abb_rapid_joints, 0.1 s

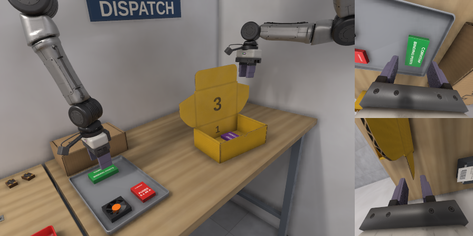R joints 16 32 -65 117 36 -92 -59, 256 -96 1100, -13 8 -99, 79 61 -6, 30. L joints -46 53 -49 82 -39 -18 62, -137 428 920, 4 -4 -100, 65 76 0, 67. Torso joints 736. Base. Camera -725 72 1321, 91 14 -39, 12 -99 -6
T_ROB_R: MoveAbsJ [16.1,31.8,-65.3,117.1,36.3,-92.3,-58.6], vmax, fine, tool0;
T_ROB_R: g_MoveTo 30.0;
T_ROB_L: MoveAbsJ [-45.5,52.8,-49.0,81.9,-38.6,-18.1,62.4], vmax, fine, tool0;
T_ROB_L: g_MoveTo 67.1;
Set_torso [736.1];
Set_base [0.0,0.0,0.0];

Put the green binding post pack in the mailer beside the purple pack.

T_ROB_R: MoveAbsJ [16.1,31.8,-65.3,117.2,36.3,-92.3,-58.6], vmax, fine, tool0;
T_ROB_L: MoveAbsJ [-45.0,52.1,-49.0,80.6,-38.8,-17.5,62.3], vmax, fine, tool0;
Set_base [-0.2,0.0,0.0];
